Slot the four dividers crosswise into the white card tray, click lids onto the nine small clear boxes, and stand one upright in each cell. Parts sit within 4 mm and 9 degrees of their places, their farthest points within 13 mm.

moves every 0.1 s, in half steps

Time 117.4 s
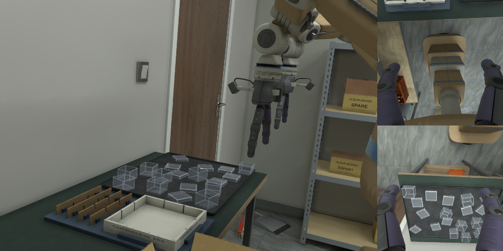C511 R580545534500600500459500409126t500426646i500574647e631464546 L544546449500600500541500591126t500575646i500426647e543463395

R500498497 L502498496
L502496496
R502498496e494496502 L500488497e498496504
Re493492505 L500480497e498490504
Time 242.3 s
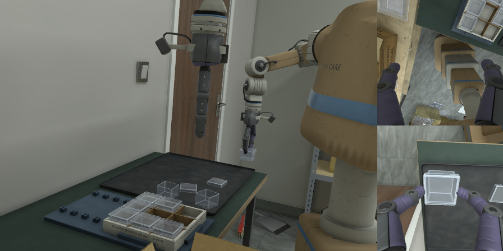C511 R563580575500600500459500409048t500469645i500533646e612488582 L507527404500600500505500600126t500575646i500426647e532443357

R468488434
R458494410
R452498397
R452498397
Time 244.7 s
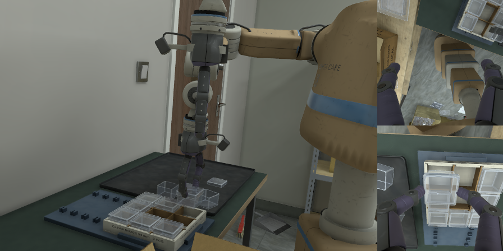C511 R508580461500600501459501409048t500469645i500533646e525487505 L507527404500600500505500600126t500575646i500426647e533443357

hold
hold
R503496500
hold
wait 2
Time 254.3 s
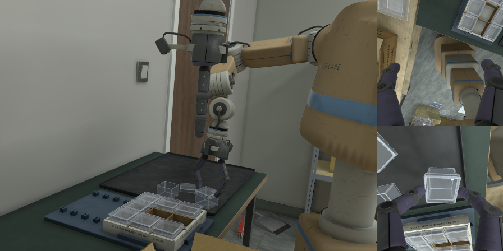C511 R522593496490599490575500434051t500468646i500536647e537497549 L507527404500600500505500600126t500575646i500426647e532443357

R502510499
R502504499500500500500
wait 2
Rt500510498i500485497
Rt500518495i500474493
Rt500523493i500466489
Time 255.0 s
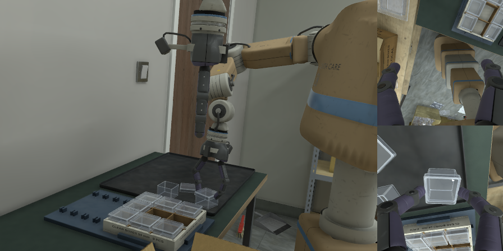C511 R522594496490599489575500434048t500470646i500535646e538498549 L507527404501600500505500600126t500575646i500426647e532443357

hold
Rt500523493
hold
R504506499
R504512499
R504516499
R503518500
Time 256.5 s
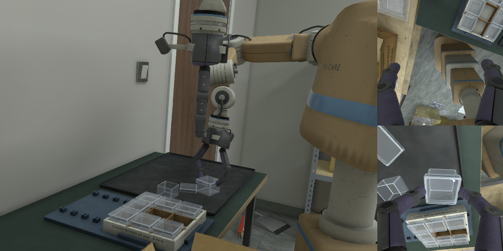C511 R522584496490599489575500434048t500470646i500535645e537491550 L507527404500600500505500600126t500575646i500426647e533443357

R500478500
R502492499
hold
hold
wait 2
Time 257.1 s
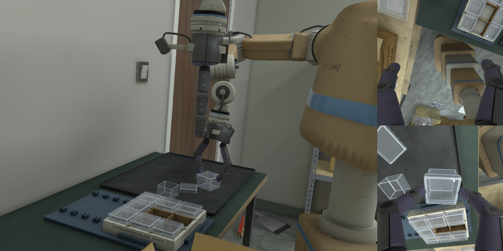C511 R522581496490599490575500434048t500470646i500535645e537489550 L507527404501600500505500600126t500575646i500426647e533443357

R497490485500496500500
R487484468500494500500
R474488440500490500500
R467496415500486500500
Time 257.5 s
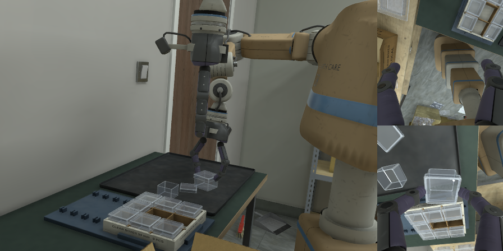C511 R518579489491599489578500438048t500470646i500535645e533488544 L507527404500600500505500600126t500575646i500426647e533443357

R463500403500484500500
R461498400498484501500e467498401
R461498400498484501500
R462498405500484503500
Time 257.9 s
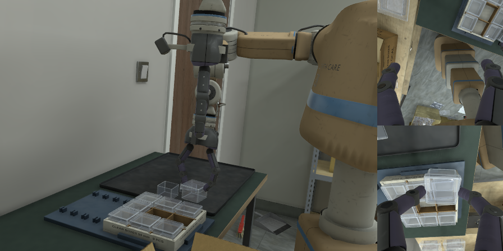C511 R510580468493599488585500448048t500470646i500535645e526488523 L507527404500600500505500600126t500575646i500426647e533443357

R465498409500484503500
R467498415498484501500
R476498439498488501500
R485498462
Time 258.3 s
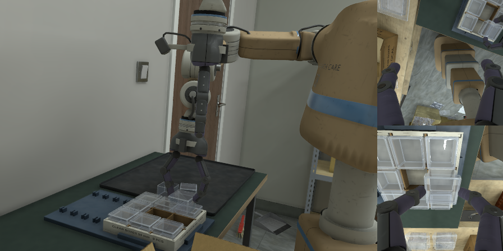C511 R502580450494599487590500457048t500470646i500535645e525489505 L507527404500600500505500600126t500575646i500426647e533443357

R494498485500498503500
hold
hold
hold
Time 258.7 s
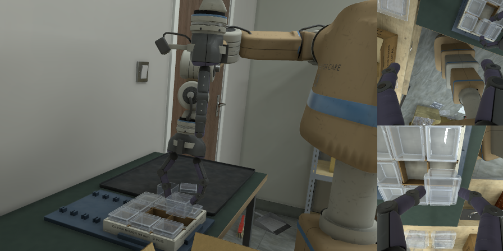C511 R501580448494599487591500458048t500470646i500535645e525489502 L507527404500600500505500600126t500575646i500426647e533443357

hold
hold
R502498503
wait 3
R504510502
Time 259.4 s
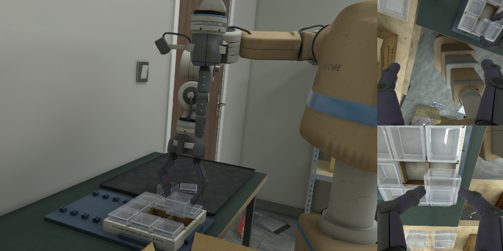C511 R501580448493599487591500458048t500470646i500535645e525489503 L507527404501600500505500600126t500575646i500426647e533443357

R503526505502498499500
R502540503
R503542500
R504536502
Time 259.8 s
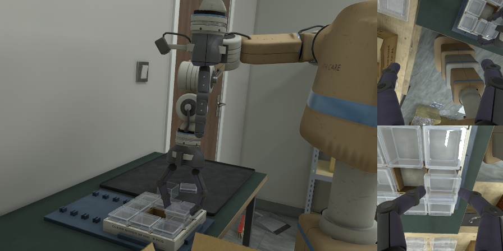C511 R501588448494599488591500459048t500470646i500535645e526494501 L507527404500600500505500600126t500575646i500426647e533443357

R503522500t500517495i500474494
Rt500506499i500491499
Rt500499500i500501500
Rt500497500i500503500
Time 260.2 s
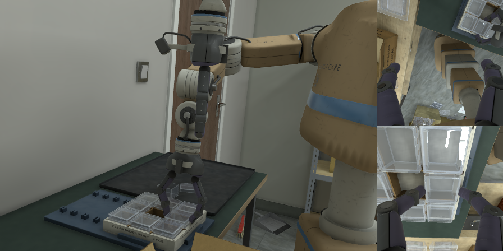C511 R501591448494599488591500459051t500469646i500536646e526497500 L507527404500600500505500600126t500575646i500426647e533443357

R504492502t500495500i500504500
R504478502t500491500i500505500
R502464506t500493500i500503500
R505462524500496500500t500496500i500500501
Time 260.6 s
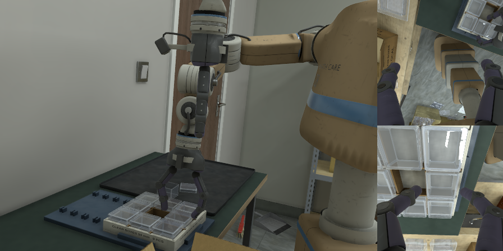C511 R502588449494599488591500459063t500461646i500541646e526494501 L507527404501600500505500600126t500575646i500426647e533443357

R506468547500494500500
R509484575500490500500
R509498596500486500500e501484585
R512506604499484498500
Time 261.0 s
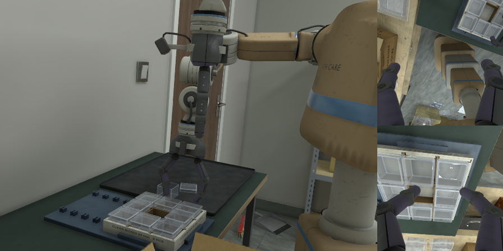C511 R503584463494599487594501466063t500460646i500540647e525490516 L507527404501600500505500600126t500575646i500426647e533443357

R512506607499484498500
R512506604500486500500
R511504602502486499500
R512506604502484499500
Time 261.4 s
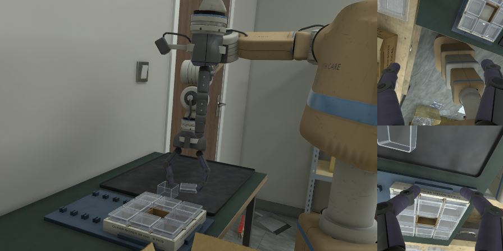C511 R505586486496599486597500477063t500460646i500539647e530488536 L507527404501600500505500600126t500575646i500426647e532443357

R511506602500484500500
R511506602500486500500
R511504602500486500500
R509504596502486499500e534490547
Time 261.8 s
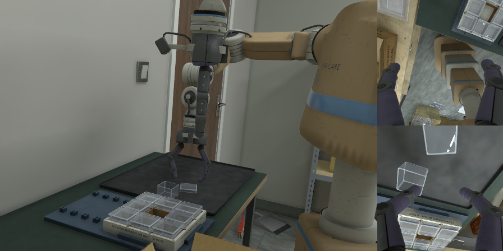C511 R507588509498599485599500488063t500460646i500539647e539488553 L507527404501600500505500600126t500575646i500426647e532443357

R510504586502486499500e528492536
R508502563501490502500e520498528
R506500540501494502500e514500517
R504498517e502498503
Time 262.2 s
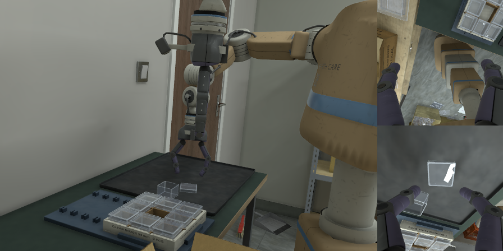C511 R509589523499599486600501496063t500460646i500539647e544486560 L507527404501600500505500600126t500575646i500426647e532443357

hold
hold
hold
hold
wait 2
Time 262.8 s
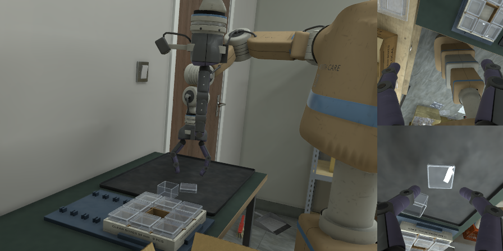C511 R509589524499599486600500496063t500460646i500539647e544486560 L507527404500600500505500600126t500575646i500426647e533443357

R502496496
R501496494
hold
hold
hold
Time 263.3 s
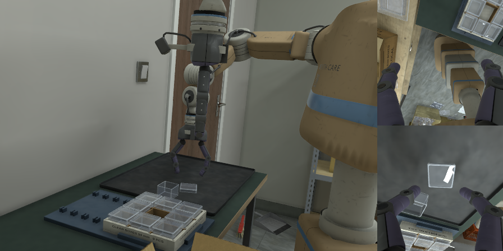C511 R509589523499599486600500496063t500460646i500539647e544486559 L507527404501600500505500600126t500575646i500426647e533443357

R503512498
R503526498
R502538499
R502542499
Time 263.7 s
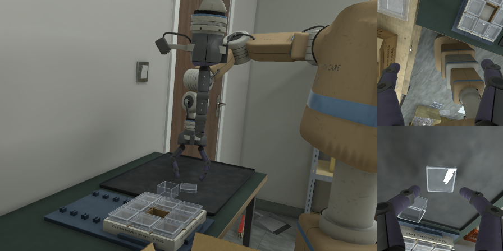C511 R508594523499599486600500496063t500460646i500539647e543489558 L507527404500600500505500600126t500575646i500426647e533443357

R503536498
R504526499t500505500i500495500
R502516499
R503506498t500505500i500495500
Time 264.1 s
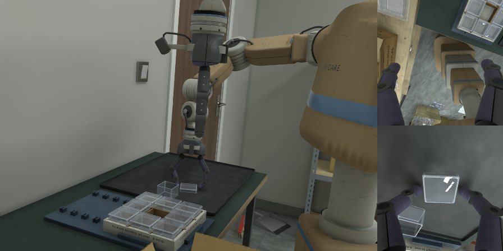C511 R509601523499599486600500496058t500463646i500538647e542494557 L507527404500600500505500600126t500575646i500426647e533443357

Rt500505500i500495500
Rt500505500i500495500
Rt500505500
R499498498t500501500i500499500
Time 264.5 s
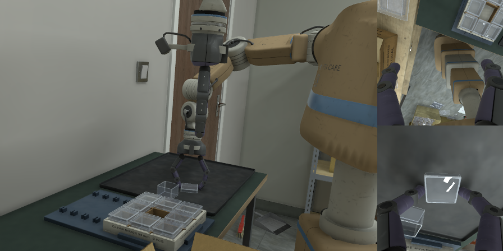C511 R509601523500599486600500496052t500468646i500537646e542494557 L507527404501600500505500600126t500575646i500426647e533443357

R502484499t500503499i500494499
R500464497t500503499i500492499
R498444494500504500500t500504499i500492499
R494438487500508500500
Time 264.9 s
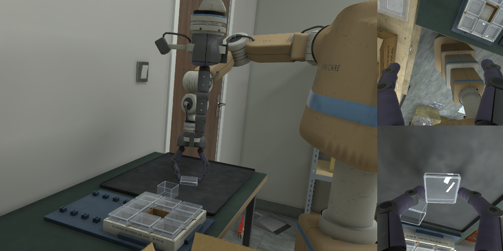C511 R508593523499599486600500494051t500468646i500536646e543490558 L507527404501600500505500600126t500575646i500426647e533443357

R474454467500520500500
R456478448500534500500
R445494436500542500500
R445500436500542500500
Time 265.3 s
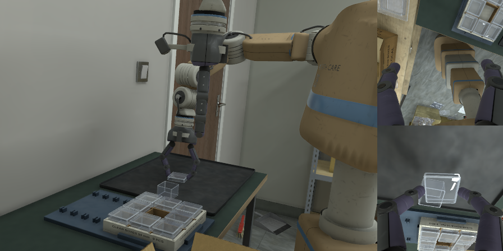C511 R498589512496599487595500469051t500468646i500536646e538489552 L507527404501600500505500600126t500575646i500426647e533443357

R460500450500532500500
R477498467500520500500
R491496487
R499496496500502503500
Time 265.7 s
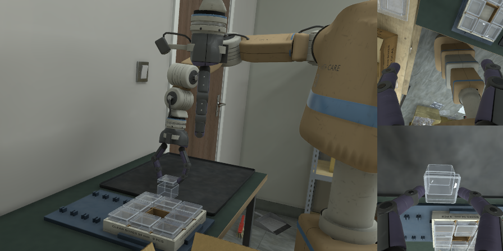C511 R493589506494599487590500457051t500468646i500536646e533491544 L507527404500600500505500600126t500575646i500426647e533443357

hold
hold
hold
hold
hold
R503498500
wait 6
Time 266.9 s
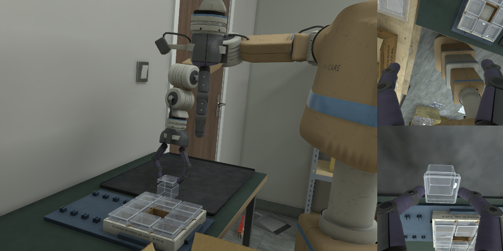C511 R493589507493599487590500457051t500468646i500536646e534491545 L507527404501600500505500600126t500575646i500426647e533443357

R500502500502500499500
R500510500
R500514500
R503514500
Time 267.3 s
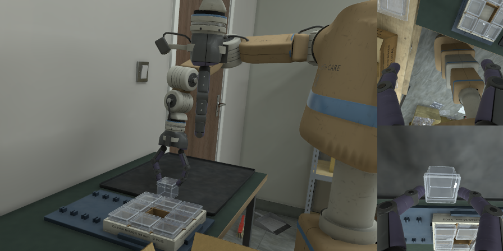C511 R492592507494599488590500457051t500468646i500536646e533492543 L507527404500600500505500600126t500575646i500426647e533443357

R503512500
R502510499
hold
hold
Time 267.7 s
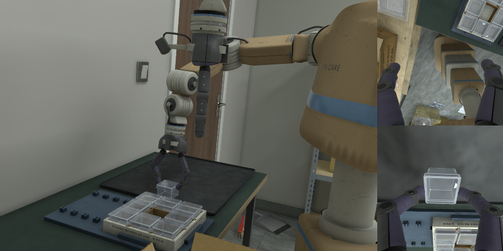C511 R492594507494599488590500457051t500468646i500535646e533494543 L507527404500600500505500600126t500575646i500426647e533443357

hold
Rt500507499i500490499
Rt500514497i500480496
Rt500521494i500469491
Rt500522493i500467490
Rt500523493i500466490
hold
R503506498
R503512498
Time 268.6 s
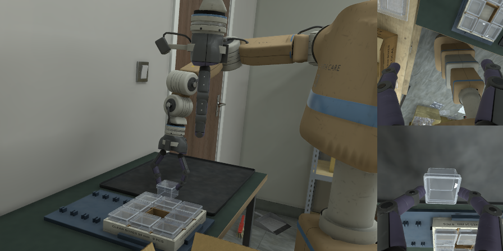C511 R492595507494599488590500457048t500470645i500535646e533494543 L507527404500600500505500600126t500575646i500426647e533443357

R503514498502500499500
R503518500
hold
R504514499
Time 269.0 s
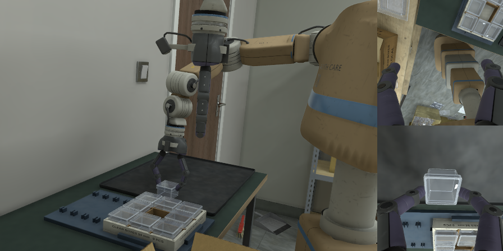C511 R492595507494599488590500457048t500470645i500535646e533495542 L508527404500600500505500600126t500575646i500426647e532443357

R504498499e495496493
R504478499e497482500
R504450499e500464507
R504428499e501456512
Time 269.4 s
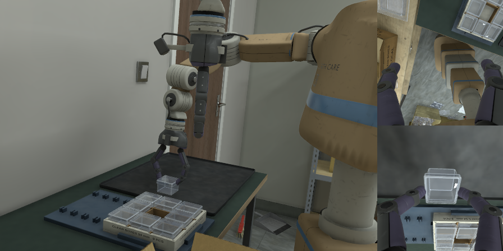C511 R492588507494599488590500457048t500470645i500535646e533491543 L507527404501600500505500600126t500575646i500426647e532443357

R504436499
R503456500
R502476499
hold
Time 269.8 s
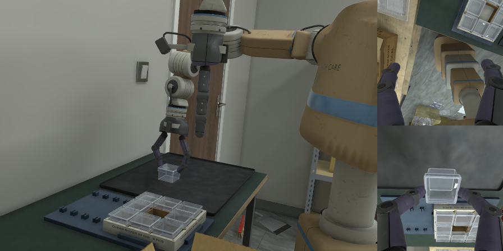C511 R492581507494599488590500457048t500470645i500535646e534485545 L507527404500600500505500600126t500575646i500426647e533443357

hold
hold
R501490484
R501484463
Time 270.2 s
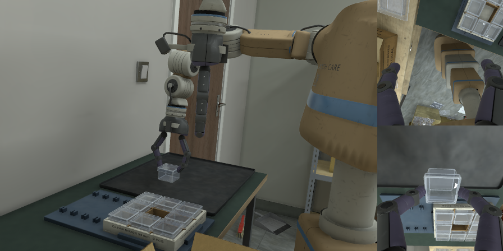C511 R492580504495599488590500457048t500470645i500535646e533484544 L507527404500600500505500600126t500575646i500426647e533443357

R497488431
R494496406
R494498391
R495498393
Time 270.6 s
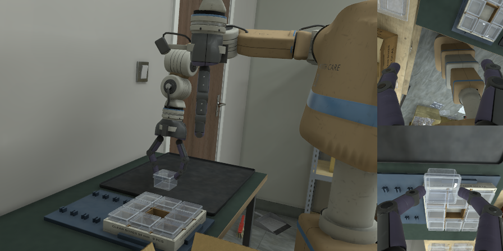C511 R491579485495599489590500457048t500470645i500535646e528486531 L507527404501600500505500600126t500575646i500426647e533443357

R495498393
R495498393498498501500
R496498397
R497498406
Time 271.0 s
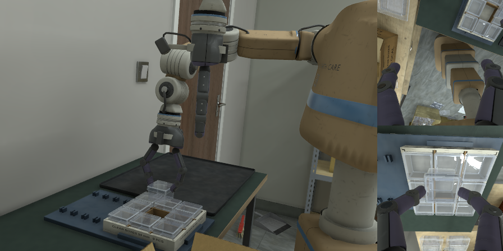C511 R489580462495599488591500458048t500470645i500535646e525488510 L507527404500600500505500600126t500575646i500426647e533443357

R497498433
R499498457
R500498483
hold
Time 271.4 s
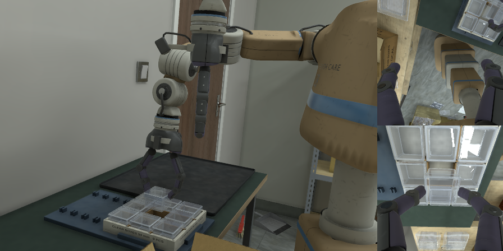C511 R488580454495599488591500458048t500470645i500535646e526489499 L507527404500600500505500600126t500575646i500426647e533443357

hold
R504496502
hold
hold
hold
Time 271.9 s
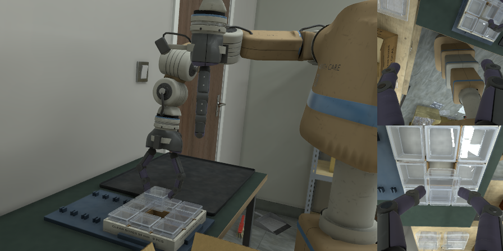C511 R488580454494599488591500458048t500470645i500535646e526489499 L507527404501600500505500600126t500575646i500426647e533443357

hold
R503498505
hold
hold
hold
